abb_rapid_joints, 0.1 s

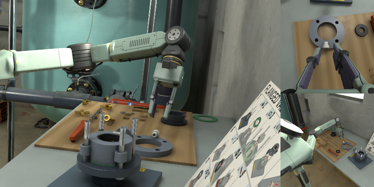R joints -49 93 75 70 61 100 71, 793 31 97, -13 -50 -85, -98 18 5, 31. Torso joints 582. Base. Camera 836 -1078 376, -9 97 -20, 99 11 8
MoveAbsJ [-48.6,93.3,74.5,69.6,60.7,100.1,71.2], vmax, fine, tool0;
g_MoveTo 31.0;
Set_torso [582.3];
Set_base [0.0,0.0,0.0];

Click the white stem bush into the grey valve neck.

MoveAbsJ [-48.8,85.5,71.6,62.0,53.7,101.8,75.8], vmax, fine, tool0;
